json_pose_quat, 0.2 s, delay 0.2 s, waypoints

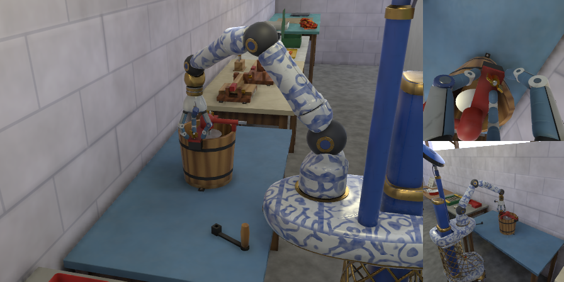R 519 -191 241, 3 4 -100, 98 -19 2, 49, tips 0 -35 146, 28 16 146, -27 15 147. Base. Camera 101 1145 814, 24 -89 -40, -97 -25 -2
{"arm": {"position": [0.519, -0.191, 0.241], "rotation": [0.005, -0.771, -0.636, -0.024], "gripper": 0.049, "thumb": [0.000, -0.035, 0.146], "index": [0.028, 0.016, 0.146], "middle": [-0.027, 0.015, 0.147]}, "base": [0.000, 0.000, 0.000]}

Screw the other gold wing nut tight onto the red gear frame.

{"arm": {"position": [0.534, -0.197, 0.247], "rotation": [0.005, -0.772, -0.636, -0.017], "gripper": 0.048, "thumb": [0.000, -0.032, 0.146], "index": [0.027, 0.016, 0.146]}}
